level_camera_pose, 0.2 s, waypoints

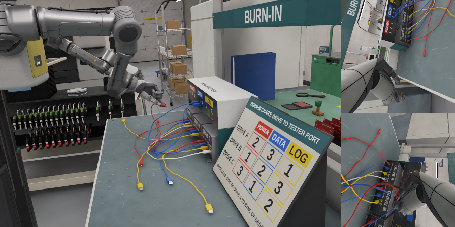R -69 334 1332, 67 60 -43, 51 5 86, 0, tips 17 41 134, 17 63 137, 7 49 67, -11 46 60. L -220 316 1781, 27 82 50, -88 0 47, 15, tips 15 -29 134, 17 -72 135, 7 -47 80, -11 -43 71. Base. Camera 523, -2 28 96, 100 7 0
R483584583567560457551505586000t500500500i500500500m500500500r500500500 L445579695527582550412500547015t500500500i500500500m500500500r500500500 B500500500

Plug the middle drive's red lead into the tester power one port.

R485582593572563470535503593000t506524490i505472488m500499501r500499500 Li500499500r500500499
